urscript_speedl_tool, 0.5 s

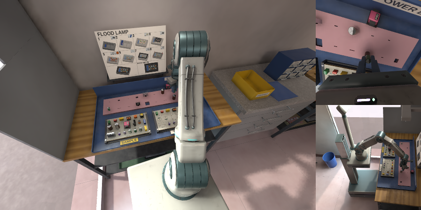R 119 632 650, 0 100 0, 84 0 54, 14. Base. Head -18 51. Camera 1530, 0 78 63, 100 0 0

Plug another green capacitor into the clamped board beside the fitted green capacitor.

speedl(in_tool([-0.259, -0.120, -0.001, 0.01, 0.01, -1.52]), a=5)
rq_move(254)
set_base([0.000, 0.000, 0.000])
set_head([0.00, 0.00])
